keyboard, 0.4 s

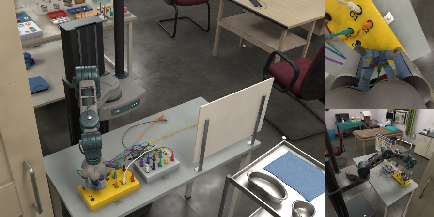R -214 1224 1093, 0 100 7, -76 5 -64, 4, tips 0 -14 155, 9 0 155, 0 9 156, -15 0 155. Base. Camera 1289, 3 60 80, 100 -5 0

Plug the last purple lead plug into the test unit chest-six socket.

> f8 w1 x4 ring 1 0 0
